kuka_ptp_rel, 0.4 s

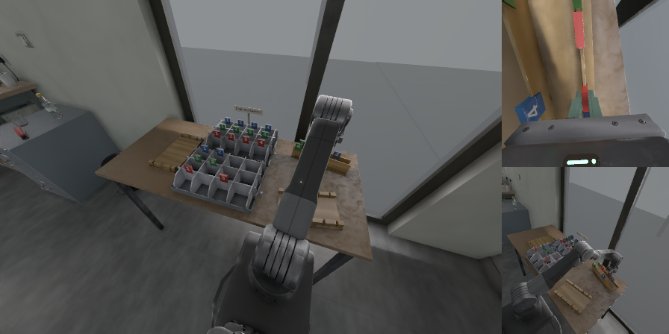R joints 7 69 38 0 73 -86, 761 -156 52, 0 0 -100, 98 -19 0, 10. Torso joints 448. Base. Head 19 46. Camera -91 26 691, 66 23 -72, 33 -95 0

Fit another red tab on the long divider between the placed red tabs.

PTP_REL {A1 -0.43, A2 -4.06, A3 0.57, A4 0.00, A5 3.48, A6 0.43}
GRIP(0.3)
